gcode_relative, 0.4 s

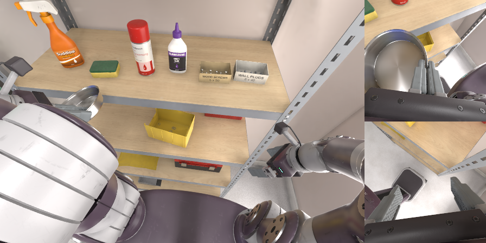R 265 -223 316, 27 29 -92, 73 -69 0, 94. L 241 290 509, 58 -43 -69, -61 -79 -2, 6. Camera 13 10 838, 59 8 -81, 13 -99 0

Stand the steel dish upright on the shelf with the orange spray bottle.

T1 G91 G1 X0.0 Y-0.6 Z-0.1
T2 G91 G1 X20.7 Y5.4 Z2.0 A4.7 B-0.3 C-0.5 S0.0
